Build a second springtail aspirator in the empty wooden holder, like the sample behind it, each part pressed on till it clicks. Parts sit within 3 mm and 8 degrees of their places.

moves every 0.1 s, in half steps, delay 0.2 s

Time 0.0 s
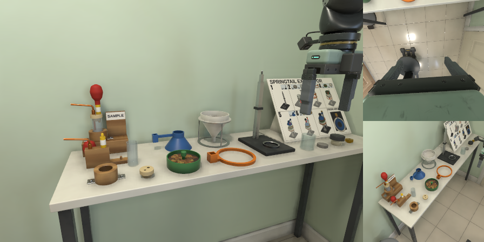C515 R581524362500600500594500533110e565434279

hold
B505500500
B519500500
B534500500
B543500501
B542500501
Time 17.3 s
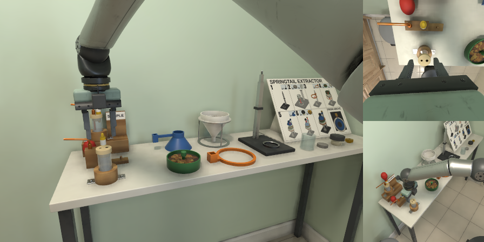C515 R444547383499600503590500543053e501457318

R471448540515440519500
R472476534513446519500
R476512528509454517500
R479542521507462514500e523540539
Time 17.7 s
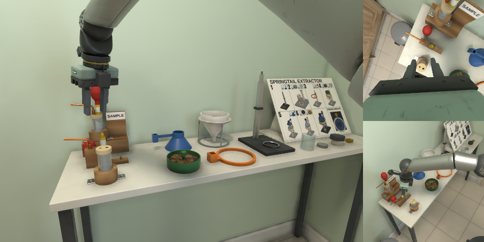C515 R438532392483598513562500579038e507455319

R485566517505470512500
R489576513503476512500
R489570509503482510500
R492556507502486506500
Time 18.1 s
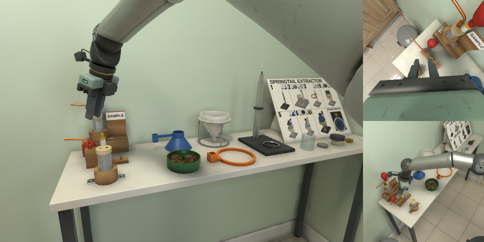C515 R433539398466594510530500595023e512463327

R494538504500490504500
R498524504500494502500
hold
hold
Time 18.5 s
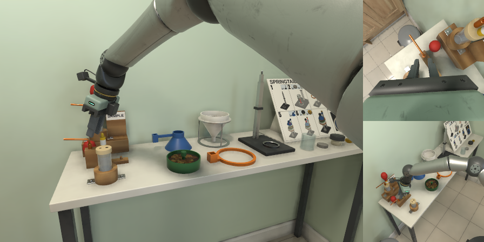C515 R431551400461592507519500598023e513472332

R500500500
hold
hold
R494510502
R490520503500502502500
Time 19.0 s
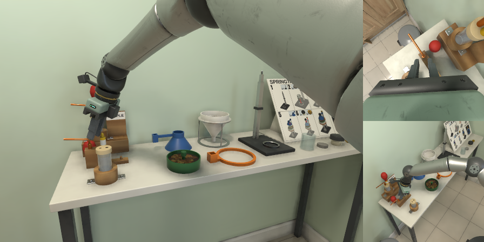C515 R431553400460591507518500598023e513473333

R486532503
R486536503
R486530503
R490518501
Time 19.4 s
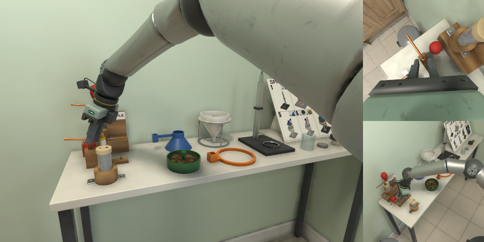C515 R429558401460591507518500598023e512475334

R496508500
hold
hold
R500498500500500500478
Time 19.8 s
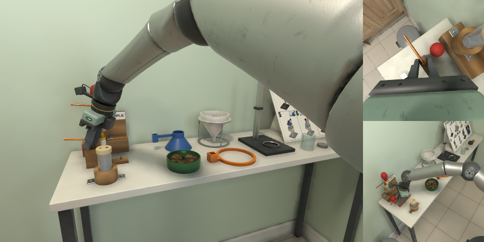C515 R427561401460591507518500598023e510479335

hold
R500500500
hold
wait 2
R500486500
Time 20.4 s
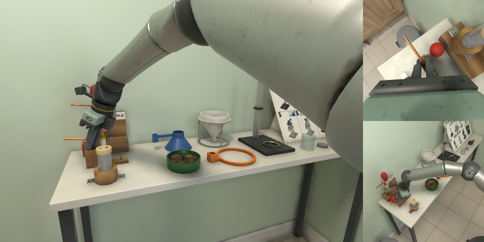C515 R427561401460591507518500598011e510479335

R500468500
R500440500
R500418500
R500408500
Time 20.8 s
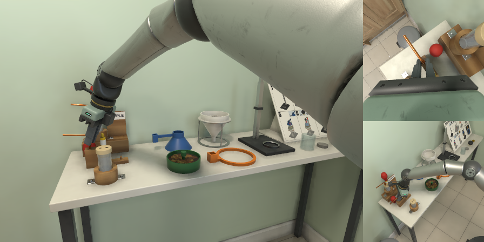C515 R427558401460591507518500598011e510477334

R504412496
R517430479
R533452458
R548476441
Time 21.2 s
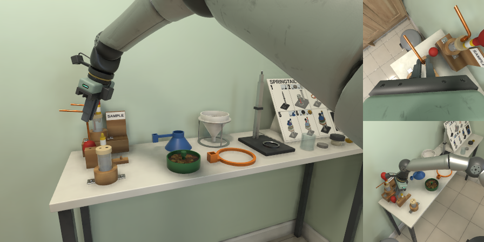C515 R427539401460591507518500598011e511469330

R557496430500498500500
R556506434
R543508447
R524512470
